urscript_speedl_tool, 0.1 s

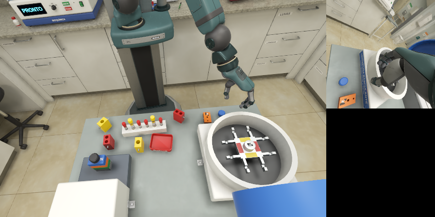R 227 489 386, -5 100 -8, 76 -1 -64, 45, tips 15 17 125, 24 77 125, 7 77 125. Base. Camera 669, -7 80 60, 100 8 0

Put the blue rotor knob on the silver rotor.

speedl(in_tool([0.107, -0.081, 0.160, -0.02, -0.04, -0.18]), a=5)
rq_move(135)
set_thumb([0.000, 0.000, 0.000])
set_index([0.000, 0.000, 0.000])
set_middle([0.000, 0.000, 0.000])
set_base([0.000, 0.000, 0.00])
